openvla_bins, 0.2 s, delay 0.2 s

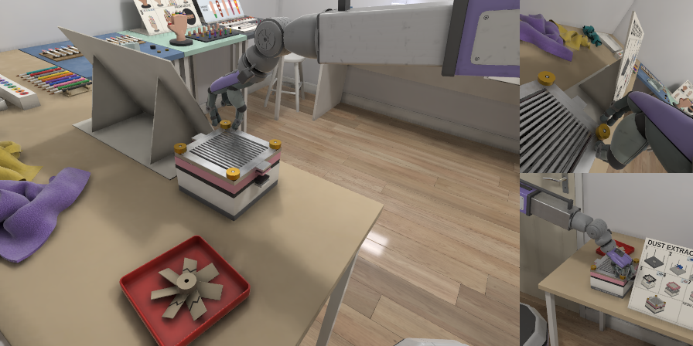R -80 -119 744, -4 81 58, -86 -32 39, 34, tips 12 24 121, 25 71 122, 6 74 123, -8 29 71, -18 31 63. Base. Camera 1216, 5 -81 -58

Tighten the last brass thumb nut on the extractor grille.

128 128 128 128 128 128 81 127 132 128 128 125 128 128 126 128 128 129 130 128 128 129 128 128 128
